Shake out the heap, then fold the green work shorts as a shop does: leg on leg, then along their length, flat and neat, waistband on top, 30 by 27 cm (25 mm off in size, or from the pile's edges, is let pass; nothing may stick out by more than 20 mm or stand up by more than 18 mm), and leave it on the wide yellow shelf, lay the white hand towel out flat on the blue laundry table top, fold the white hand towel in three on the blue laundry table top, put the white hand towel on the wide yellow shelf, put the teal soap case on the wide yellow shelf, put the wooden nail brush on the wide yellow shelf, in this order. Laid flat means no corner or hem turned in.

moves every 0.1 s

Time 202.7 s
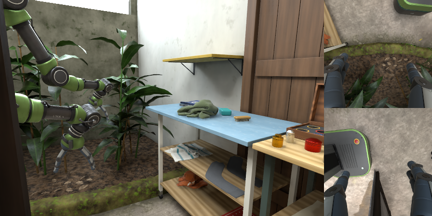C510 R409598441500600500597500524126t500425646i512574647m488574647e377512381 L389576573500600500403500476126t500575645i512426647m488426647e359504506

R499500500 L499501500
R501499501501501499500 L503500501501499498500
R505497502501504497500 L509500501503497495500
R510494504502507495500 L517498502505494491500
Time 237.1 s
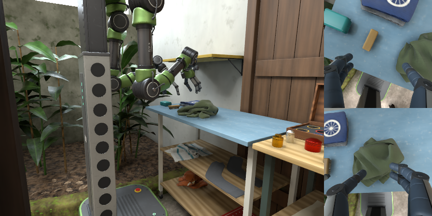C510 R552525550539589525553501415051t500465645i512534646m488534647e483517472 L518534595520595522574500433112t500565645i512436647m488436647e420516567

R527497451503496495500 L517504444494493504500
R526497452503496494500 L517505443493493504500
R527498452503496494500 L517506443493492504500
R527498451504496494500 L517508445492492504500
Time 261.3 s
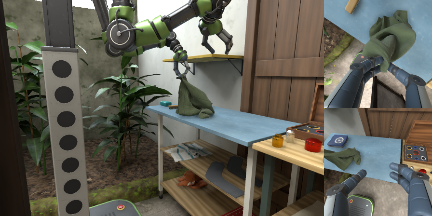C510 R563475463549571551572500430051t500465645i512534646m488534647e468467430 L530503556502600501587499450003t500523643i512504645m488503645e434464534

R483522521502496499500 L498461501505501498500t500479493
R482523523501496498500 L498459500505501498500
R481523524502496498500 L498459500505502498500
R481523524501496498500 L498458500505501497500t500479492
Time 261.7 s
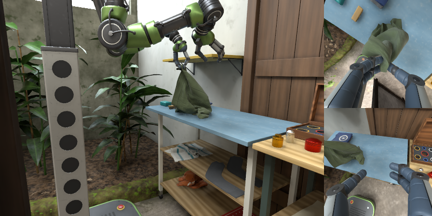C510 R557485472548569555575500434051t500465645i512534646m488534647e460467430 L530488556505600508586499448002t500523644i512504645m488503645e435464534

R481524524502496499500 L499459500505501497500
R481524525501496499500 L499459499505501497500
R480523526502496499500 L499460499505501498500
R480523526502496499500 L498461499505501497500
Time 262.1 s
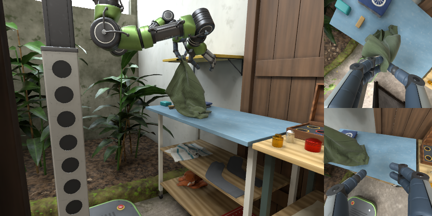C510 R550493481546567558578500438051t500465645i512534646m488534647e454466429 L530474556509599514585500448002t500523643i512504645m488503645e439463535

R480522525502496499500 L498462499506502497500
R480522525502495499500 L498462499506502496500
R479522526502495498500 L498463499506502496500
R479522526502496498500 L499463499506501496500
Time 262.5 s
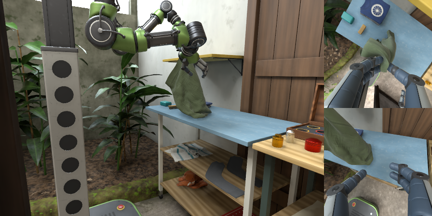C510 R545500489544565561581500442051t500465645i512534646m488534647e450466427 L530462556513597520584500446002t500523643i512504645m488503645e443462535

R479522526501496499500 L499465499507501496500
R479521526502496499500 L498465499507501496500
R479521526502496499500 L498466499506502496500
R478520527502496499500 L498466499506502496500
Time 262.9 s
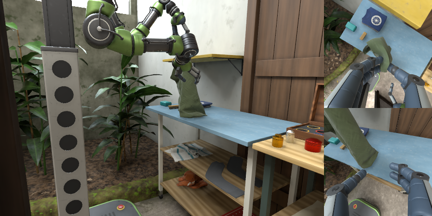C510 R537509500542563565584500446051t500465645i512534646m488534647e448465423 L530449556519594528583500444002t500522643i512504645m488503645e447460535

R478520527502496499500 L498467499506502496500
R479519526502496499500 L498468499506501496500
R482516522 L499473498505501497500
R486512517501498499500 L499479499504501497500
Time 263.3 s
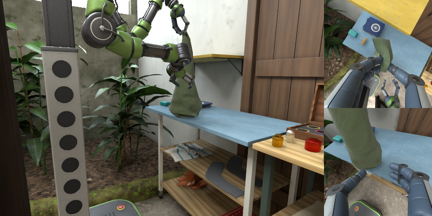C510 R530516509540562568586500449051t500465645i512534646m488534647e449465420 L530439556523591534582500443002t500522643i512504645m488503645e452458536

R491507510 L499488499
hold
hold
hold
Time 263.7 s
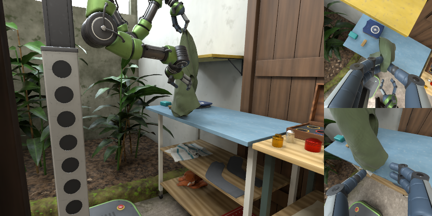C510 R528517511540561568586500450051t500465645i512534646m488534647e449465419 L530437556524591535582500442002t500522643i512504645m488503645e454457536

hold
hold
hold
L498499499
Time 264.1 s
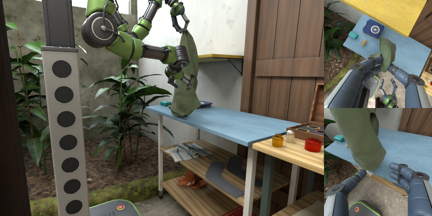C510 R529517511540561568586500450051t500465645i512534646m488534647e449465419 L530437556524591535582500442002t500522643i512504645m488503645e454457536

hold
hold
hold
hold
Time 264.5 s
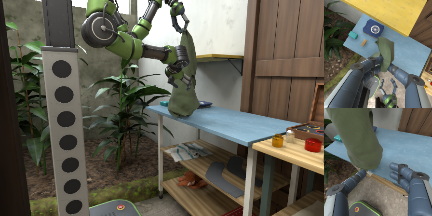C510 R529517511540561568586500450051t500465645i512534646m488534647e449465419 L530437556524591535582500442002t500522643i512504645m488503645e454457536

hold
hold
hold
hold
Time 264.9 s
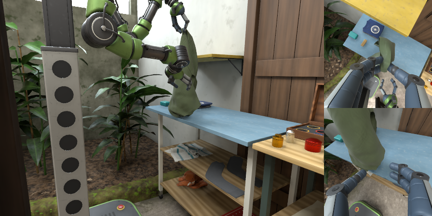C510 R529517511540561568586500450051t500465645i512534646m488534647e449465419 L530437556524591535582500442002t500522643i512504645m488503645e454457536

hold
hold
hold
hold
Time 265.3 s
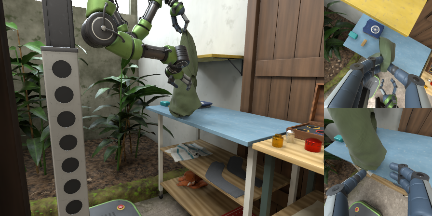C510 R529517511540561568586500450051t500465645i512534646m488534647e449465419 L530437556524591535582500442002t500522643i512504645m488503645e454457536

hold
hold
hold
hold
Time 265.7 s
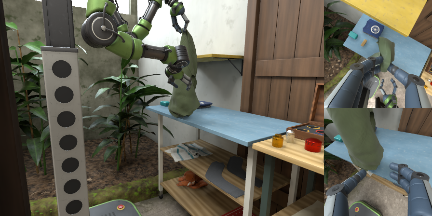C510 R529517511540561568586500450051t500465645i512534646m488534647e449465419 L530437556524591535582500442002t500522643i512504645m488503645e454457536

hold
hold
hold
hold
